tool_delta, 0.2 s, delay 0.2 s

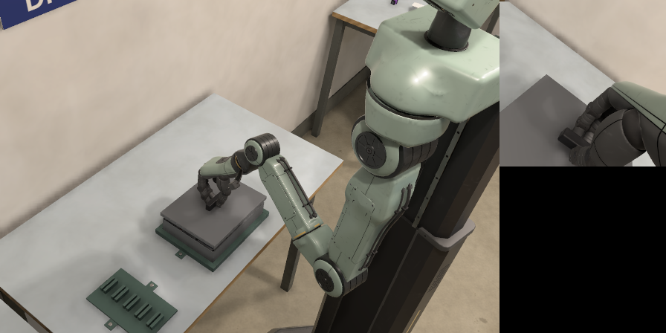R -1 1087 1007, 1 100 -6, -82 4 57, 11, tips 19 40 149, 30 69 150, 8 69 150, -13 52 67. Base. Camera 1189, 6 69 73, 100 -9 0

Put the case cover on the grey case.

R502498508500499500490t501520494i499491497m499490495r500499501 B500500500
